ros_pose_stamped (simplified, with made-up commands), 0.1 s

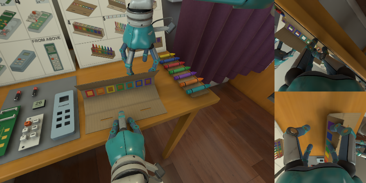R 451 -142 90, 5 -1 -100, -66 75 -4, 70, tips 0 -42 123, 41 0 123, 0 42 123, -42 0 123. L 314 -46 14, 90 -13 -43, -42 6 -90, 0, tips 0 -22 111, 19 0 131, 0 -25 130, -17 0 131. Base. Head -20 47. Camera 150 -27 314, 64 -23 -73, -34 -94 0
right_pose: {position: {x: 0.4509, y: -0.1416, z: 0.0898}, orientation: {x: -0.351, y: 0.936, z: -0.012, w: 0.022}}
right_gripper: {position: 0.0704}
right_thumb: {thumb_x: 0.0000, thumb_y: -0.0422, thumb_z: 0.1232}
right_index: {index_x: 0.0414, index_y: 0.0000, index_z: 0.1228}
right_middle: {middle_x: 0.0000, middle_y: 0.0416, middle_z: 0.1226}
right_ring: {ring_x: -0.0419, ring_y: 0.0000, ring_z: 0.1232}
left_pose: {position: {x: 0.3143, y: -0.0462, z: 0.0136}, orientation: {x: -0.554, y: 0.638, z: -0.406, w: 0.349}}
left_gripper: {position: 0.0000}
left_thumb: {thumb_x: 0.0000, thumb_y: -0.0216, thumb_z: 0.1115}
left_index: {index_x: 0.0186, index_y: 0.0000, index_z: 0.1308}
left_middle: {middle_x: 0.0000, middle_y: -0.0246, middle_z: 0.1300}
left_ring: {ring_x: -0.0168, ring_y: 0.0000, ring_z: 0.1308}
base: {forward: 0.0000, left: 0.0000, turn_left: 0.000}
head: {pan: -0.350, tilt: 0.819}

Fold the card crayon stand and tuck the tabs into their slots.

right_pose: {position: {x: 0.4259, y: -0.1394, z: 0.0754}, orientation: {x: -0.349, y: 0.932, z: 0.043, w: -0.093}}
right_gripper: {position: 0.0712}
right_thumb: {thumb_x: 0.0000, thumb_y: -0.0424, thumb_z: 0.1230}
right_index: {index_x: 0.0423, index_y: 0.0000, index_z: 0.1230}
right_middle: {middle_x: 0.0000, middle_y: 0.0426, middle_z: 0.1236}
right_ring: {ring_x: -0.0421, ring_y: 0.0000, ring_z: 0.1230}
left_pose: {position: {x: 0.3148, y: -0.0439, z: 0.0034}, orientation: {x: -0.559, y: 0.643, z: -0.397, w: 0.343}}
left_thumb: {thumb_x: 0.0000, thumb_y: -0.0237, thumb_z: 0.1095}
left_index: {index_x: 0.0181, index_y: 0.0000, index_z: 0.1308}
left_middle: {middle_x: 0.0000, middle_y: -0.0214, middle_z: 0.1295}
left_ring: {ring_x: -0.0138, ring_y: 0.0000, ring_z: 0.1293}
